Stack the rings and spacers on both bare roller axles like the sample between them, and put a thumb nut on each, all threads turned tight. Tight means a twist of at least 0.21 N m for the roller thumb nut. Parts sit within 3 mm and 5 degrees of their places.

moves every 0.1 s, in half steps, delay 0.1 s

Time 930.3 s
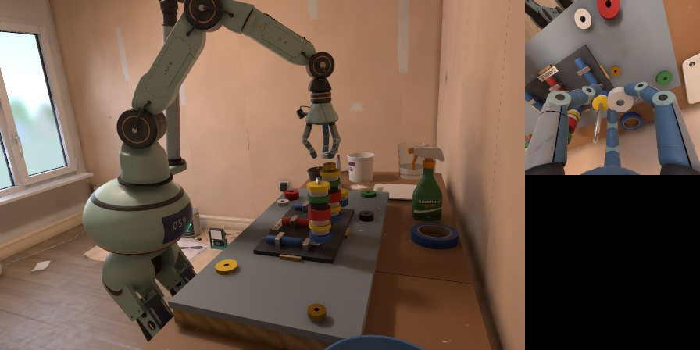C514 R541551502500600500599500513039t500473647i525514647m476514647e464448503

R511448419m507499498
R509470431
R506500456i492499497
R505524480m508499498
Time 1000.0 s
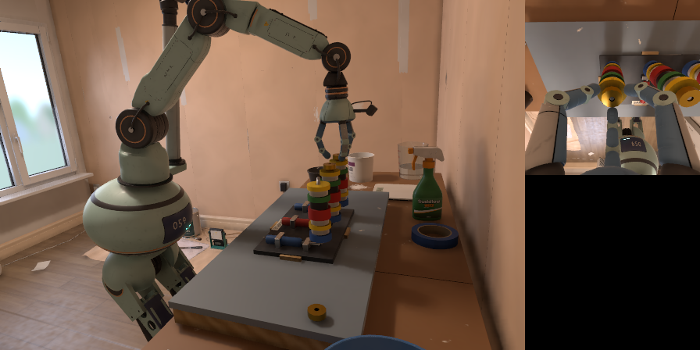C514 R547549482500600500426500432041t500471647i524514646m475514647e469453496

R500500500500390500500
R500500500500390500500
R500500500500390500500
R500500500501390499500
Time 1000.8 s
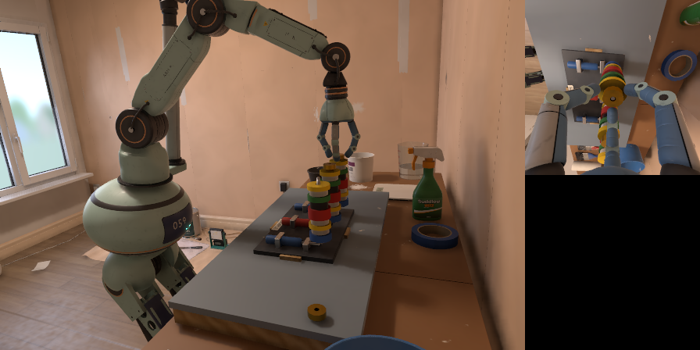C514 R547549482500600500581500441041t500471647i524514646m475514647e469453496

R500500500500390500500
R500500500500388500500
R500502500500390500500
R500500500500390500500
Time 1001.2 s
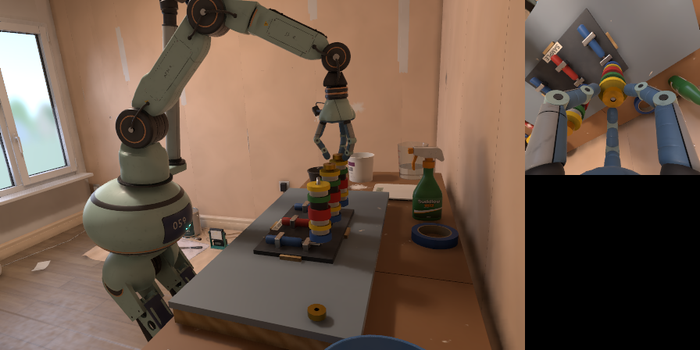C514 R547549482500600500598500519041t500471647i524514646m475514647e469453496

R500500500500390500500
R500500500500390500500
R500500500501388499500
R500500500501390499500
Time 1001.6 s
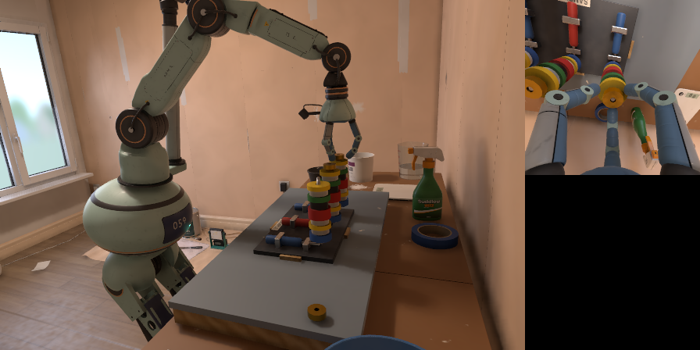C514 R547549482500600500552500586041t500471647i524514646m475514647e469453496

R500500500499390499500
R500500500499388499500t500503500i498499500m503499500
R500500500500390500500t500505500i496498500m505497500
R500500500500392500500t500505500m505497500
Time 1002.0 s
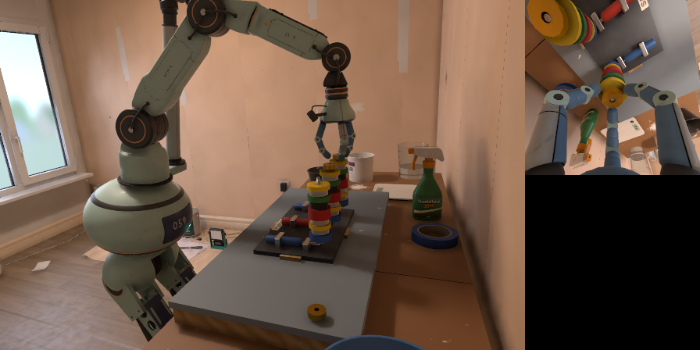C514 R547549482500600500472500596038t500473647i523513646m477514647e469453496

R500500500500422500500t500505500i496498500m505497500
R500500500500466500500t500505500i496498500m505497500
Rt500503500i496498500m501500499
Rt500500499i496498500
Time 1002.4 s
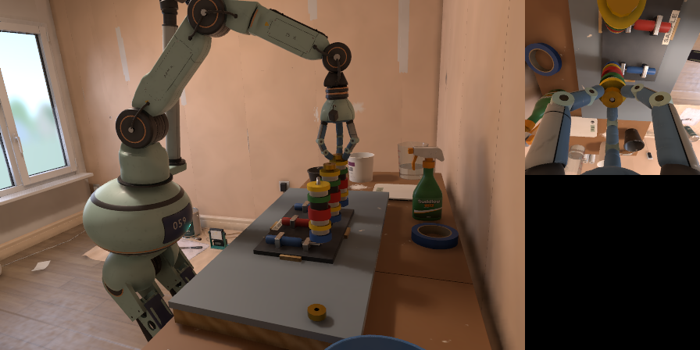C514 R547549482500600500432500574029t500477647i519511646m480511647e469453496

R499500501500504500500t500505498i496497498m507496497
R499500501500534500500t500516493i484490491m521488490
R500500500500578500500t500523489i475486484m529484483
R500500500500606500500t500523488i474487483m528484482
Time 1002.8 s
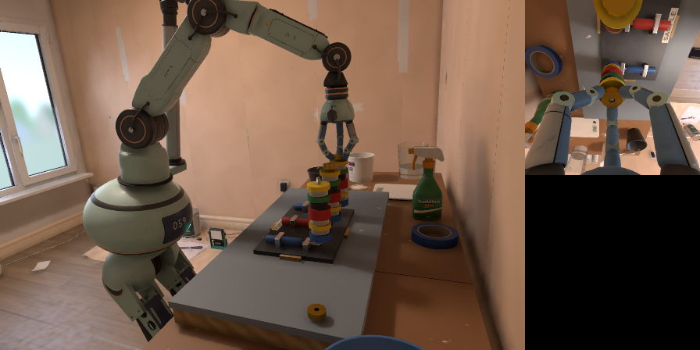C514 R547549482500600500440500580025t500479647i518509646m482510647e469453496

R500500500500612500500t500524487i471487481m529481480
R499498501500614500500t500526485i467486477m531478476
R499498501500614500500t500528483i464484473m534476472
R500500500500614500500t500529483
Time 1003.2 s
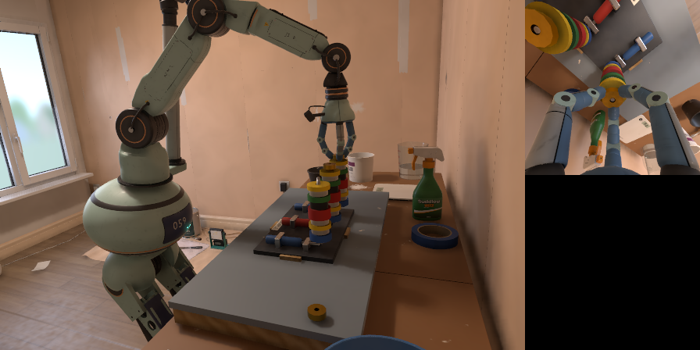C514 R547549482500600500517500598023t500480646i518508646m483512646e469453496

R500498500501614501500i464485473
R500498500501612501500
R500498500500612500500
R500498500500612500500
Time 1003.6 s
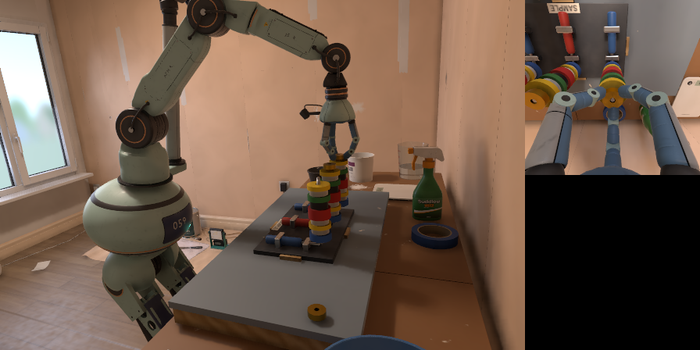C514 R547549482500600500591500542023t500481646i517508646m483511646e468453496

R500498500500612500500t500528483m534475471
R501498499501614501500
R500498497501614501500i463486472
R499498499500612500500
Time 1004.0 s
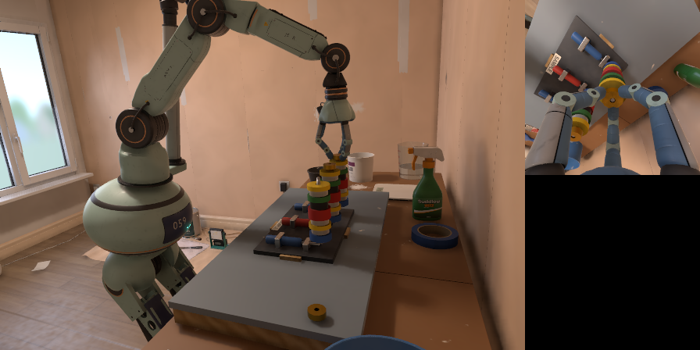C514 R547549482500600500592500460023t500481646i518508646m483511646e469453496

R499498499500612500500m533474471
R499498499500580500500
R499498499500534500500
Ri463487472
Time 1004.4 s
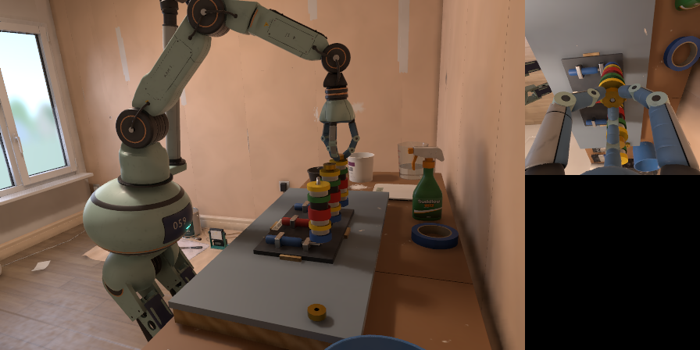C514 R547549482500600499548499412023t500481646i517508646m483511646e469453496

hold
R497498497501502501500
R497498497501530501500
R499498499500570500500i462488472m532473471
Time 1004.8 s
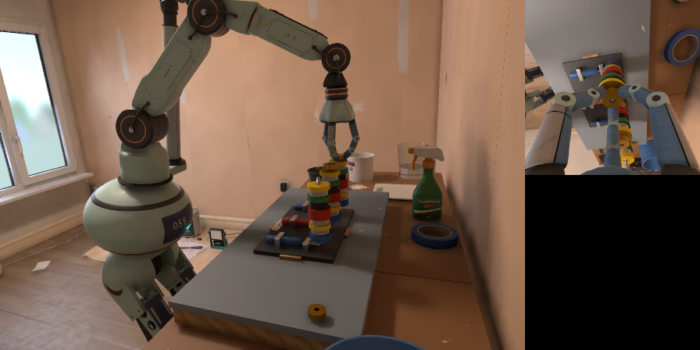C514 R547550482500600500543500410023t500481646i517508646m483511646e469453496

R499498499500592500500
R497498497500598500500
R496498499500572500500
R496498499500532500500
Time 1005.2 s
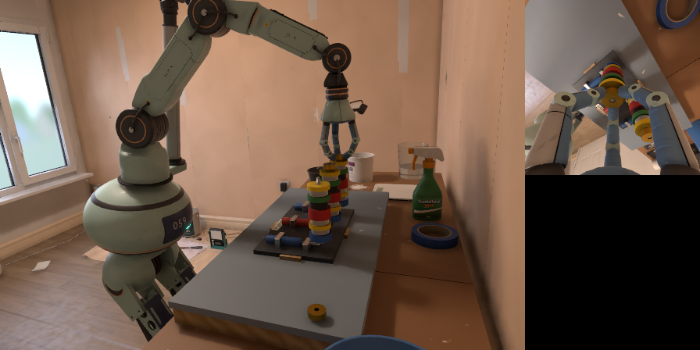C514 R547550482500600500481500402023t500481646i517507645m483511646e469453496

Ri461491472m532471471
hold
Rt500525486i463489474m532474473
Rt500512495i481496492m515488492
Rt500499500i500501500m499500500
R497496500t500498500i502502500m498501500
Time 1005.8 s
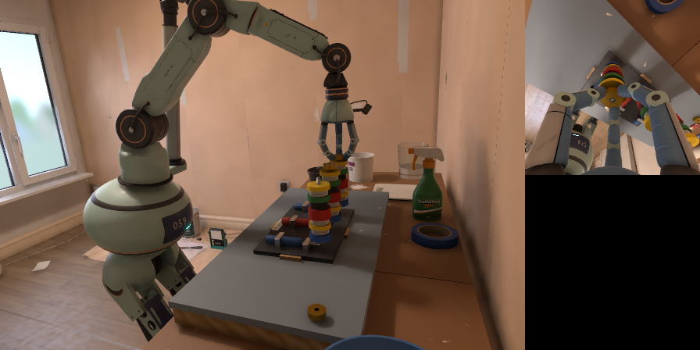C514 R547549482500600500474500403024t500480646i519506646m484513646e469453496

Rt500496500i503503500m496501500
R499486499500496500500t500491500i506507500m490503500
R499468499500492500500t500496500i502505500m496500500
R495454485500484500500t500496500i503505500m495501500
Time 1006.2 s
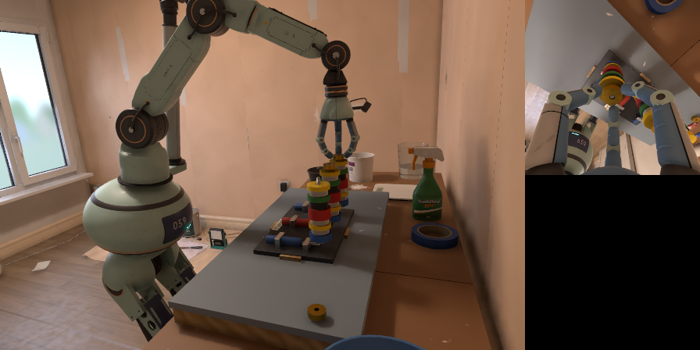C514 R547546482500600500476500403039t500472646i525512646m477515647e467452496

R491450466500476500500
R482466438500474500500i501502500
R473490413500474500500
R470504399500472500500
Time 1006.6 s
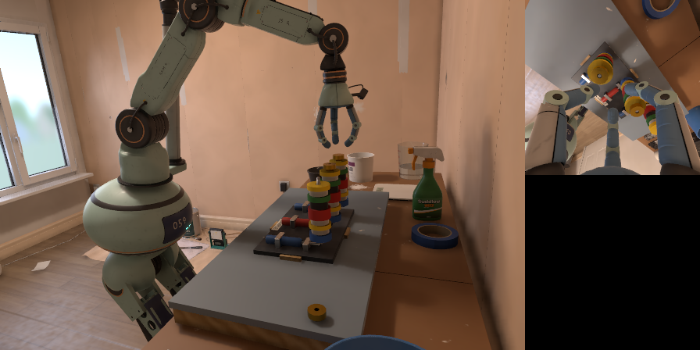C514 R544539472500600500492500400043t500471646i526514646m475515647e465450494

R469506397499472501500
R470506399499474501500
R470506399500474500500
R470506399500472500500
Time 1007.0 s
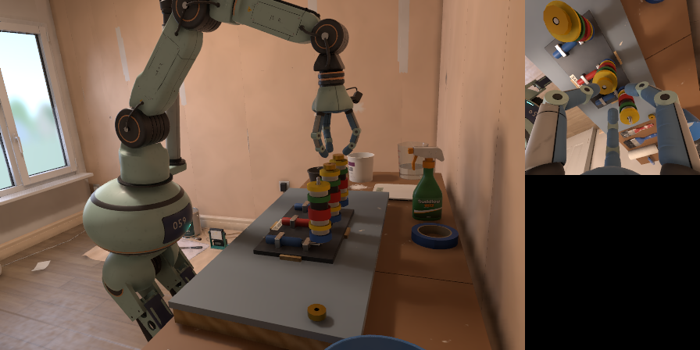C514 R536540447500600500515500401043t500471646i526514646m475515647e462451483

R469508397499472501500
R469506397497472500500
R467506399499472499500m499499500
R469506400500474500500
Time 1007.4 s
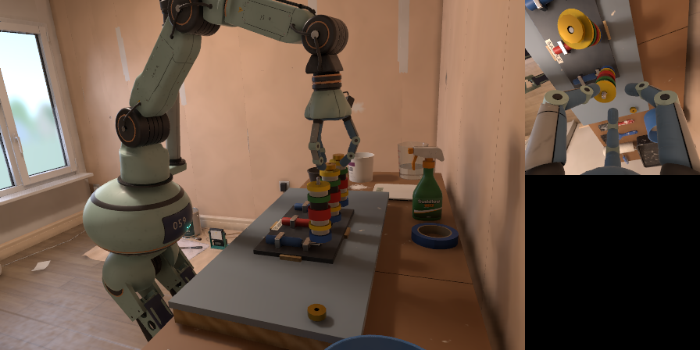C514 R529541425500600500536500407043t500471646i526514646m475515647e462455474

R470508399499474501500
R470508399497472500500
R470506399499472499500
R467506399500472500500
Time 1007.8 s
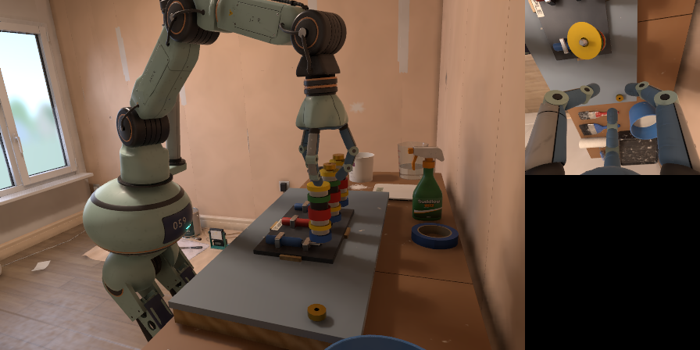C514 R522543403500600500555500416043t500471646i526514646m474514647e462463462

R469508397500472500500
R470510399499474499500
R470512404497474500500
R476532427499472501500
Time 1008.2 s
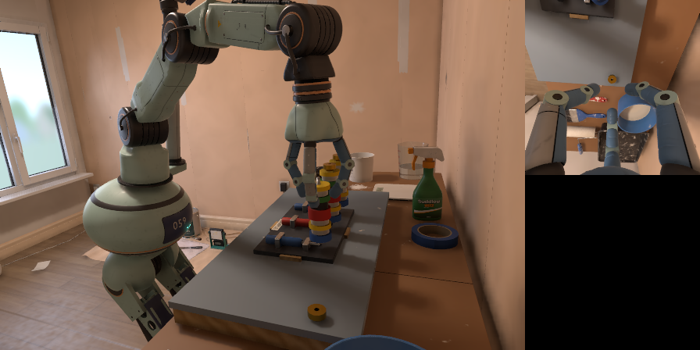C514 R516544383500600500569500427043t500471646i526514646m474514647e462473452

R485560452500472500500
R494584477499474499500
R498598493497474500500
R500604500497474500500
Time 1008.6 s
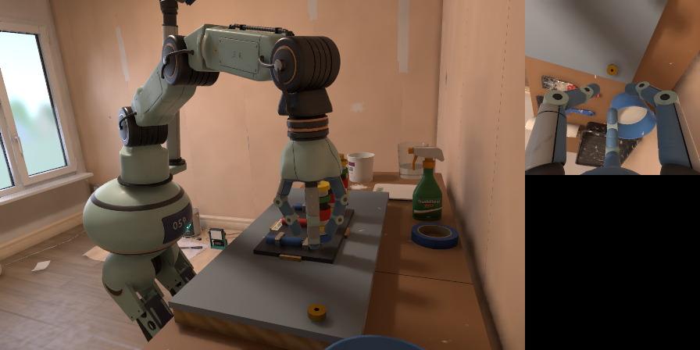C514 R513558374500600500582500443043t500471646i526514646m474514647e462485443

R500604503500474500500
R500588503500478500500
R500562500499484499500
R500534500499490499500
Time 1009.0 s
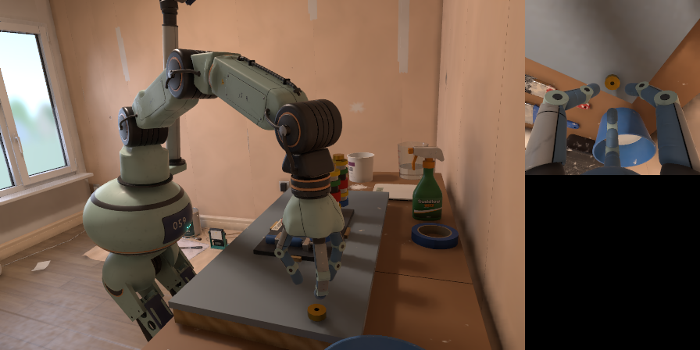C514 R514580374500600500592500460043t500471646i526514646m474514647e464493441

R500512500500496500500
hold
hold
hold
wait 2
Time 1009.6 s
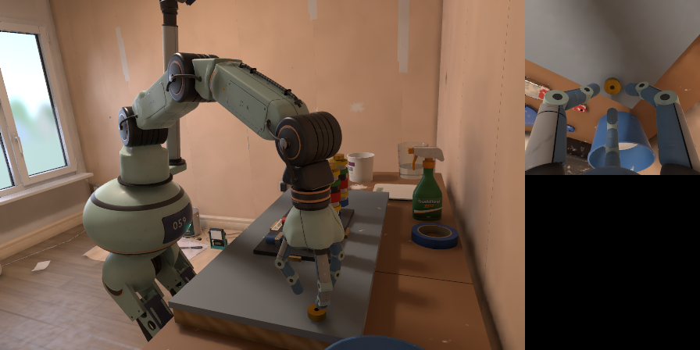C514 R514582374500600500592500462043t500471646i526514646m474514647e464494441

hold
R500522500
R500542500
R500544500
R500532500t500504500i496498500m505498500
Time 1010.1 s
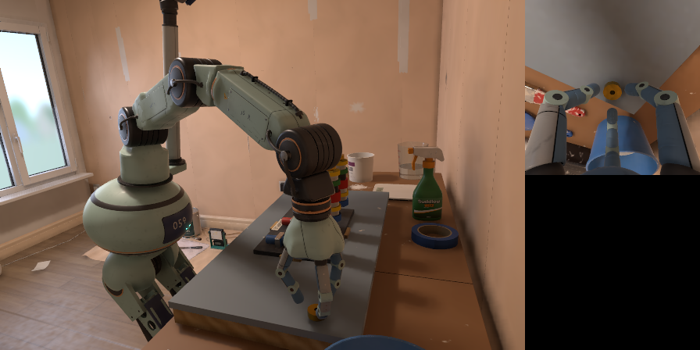C514 R514588374500600500592500461043t500471646i526514646m474514647e465498440

R500518500
Rt500504500i496498500
R500502500t500504500i496498500m504497500
Rt500504500i496498500m504497500
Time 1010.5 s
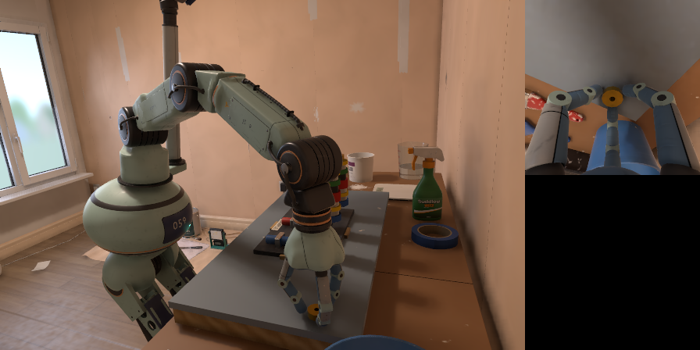C514 R514591374500600500592500462034t500475646i522512646m479512647e465499440

Rt500504500i496498500m504497500
Rt500499500i496498500m505498500
R500498500500498500500t500501499i498499499m503499498
R500484503500486500500t500506498i493496497m508496496
R500464506500468500500t500511496i488494494m512493494
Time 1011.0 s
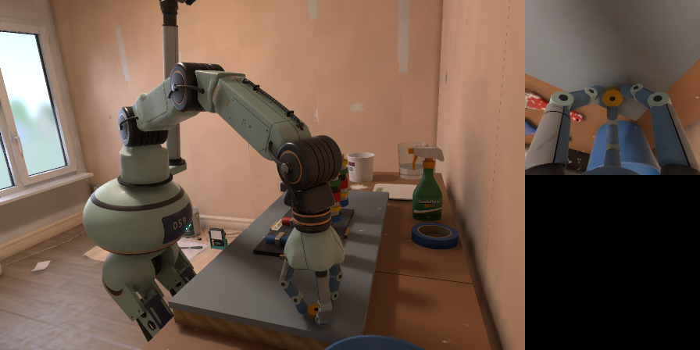C514 R514590374500600500593500463028t500477646i519511647m482510647e465498440

R505444521500448500500
R508434538500432500500t500507497i490494495m510494495
R511432555500424500500t500508497i489493495m511494495
R512434565500422500500t500509496i488492494m513493494
